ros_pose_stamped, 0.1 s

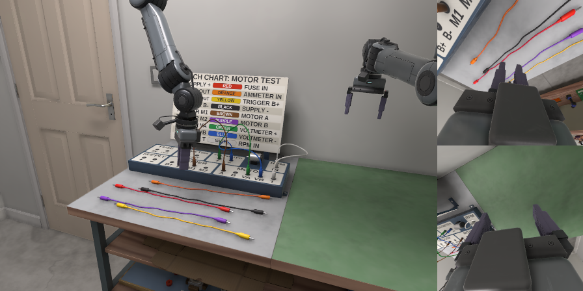R 369 -78 1121, 1 2 -100, 1 -100 -2, 94. L -81 375 983, -9 7 -99, -64 -76 0, 22. Base. Camera -732 -156 1353, 80 49 -34, 52 -85 1
right_pose: {position: {x: 0.3692, y: -0.0781, z: 1.1214}, orientation: {x: -1.000, y: -0.007, z: -0.003, w: 0.010}}
right_gripper: {position: 0.0940}
left_pose: {position: {x: -0.0810, y: 0.3748, z: 0.9834}, orientation: {x: -0.938, y: 0.342, z: 0.054, w: 0.019}}
left_gripper: {position: 0.0224}
base: {forward: 0.0000, left: 0.0000, turn_left: 0.000}

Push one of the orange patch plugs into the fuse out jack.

right_pose: {position: {x: 0.3693, y: -0.0781, z: 1.1214}, orientation: {x: -1.000, y: -0.007, z: -0.002, w: 0.011}}
left_pose: {position: {x: -0.0832, y: 0.3970, z: 0.9803}, orientation: {x: -0.901, y: 0.411, z: 0.127, w: 0.058}}
base: {forward: 0.0000, left: 0.0001, turn_left: 0.000}
